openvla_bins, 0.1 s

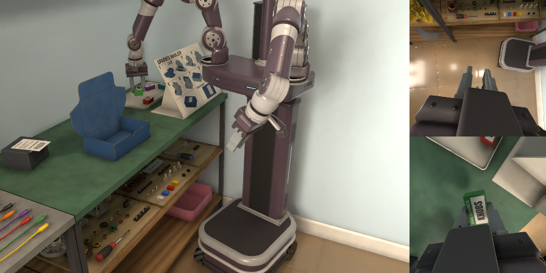R -309 -219 1782, -2 84 54, 96 -13 24, 38. L 89 23 1126, -39 66 64, 64 -31 71, 25. Base. Camera 731, 0 -90 -44

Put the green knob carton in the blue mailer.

134 136 109 128 113 119 77 128 128 128 128 128 128 67 128 128 128
